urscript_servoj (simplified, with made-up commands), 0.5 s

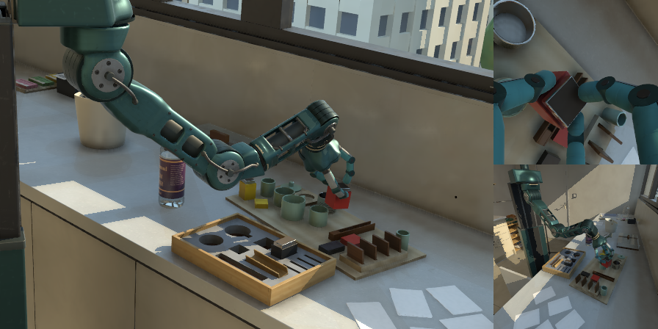R joints -10 44 71 33 -92 62, 704 169 990, 65 7 -76, 44 -84 30, 33, tips 0 -31 152, 10 6 145, -28 16 152. Torso joints 696. Base. Camera -145 -1353 1663, 34 87 -35, 94 -34 7
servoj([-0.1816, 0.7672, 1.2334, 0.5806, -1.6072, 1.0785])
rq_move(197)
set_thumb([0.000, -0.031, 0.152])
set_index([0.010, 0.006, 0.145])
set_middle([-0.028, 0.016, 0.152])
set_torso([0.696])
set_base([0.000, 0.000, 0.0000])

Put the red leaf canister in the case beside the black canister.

servoj([-0.2363, 0.6002, 1.6378, 0.4148, -1.7251, 1.5488])
rq_move(223)
set_thumb([0.000, -0.016, 0.146])
set_middle([-0.009, 0.005, 0.144])
